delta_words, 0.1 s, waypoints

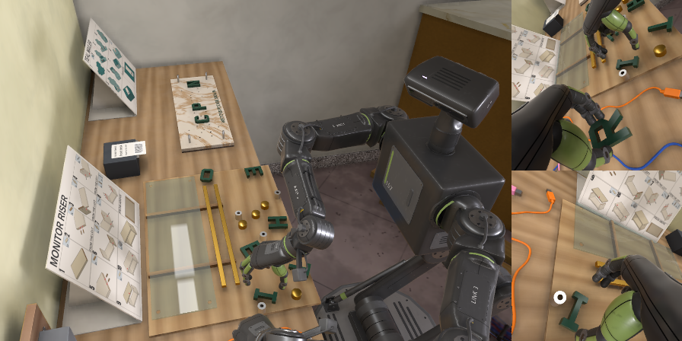R 35 906 634, 0 100 0, -98 0 22, 70, tips 15 4 124, 24 89 125, 6 89 125, -10 40 66, -22 39 59. L 24 869 437, 0 100 0, 45 0 -89, 36, tips 15 -21 124, 24 -72 125, 7 -72 125, -10 -42 56, -22 -42 51. Base. Camera 984, 1 65 76, 100 -1 0

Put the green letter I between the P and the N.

R down 7 near 4 cw 1 close 1t500500500i500500500m500500500r500500499l500500500 L right 0 tipaway 0 close 14t502472491i499514497m499515495r501501501l500500500 B499500500
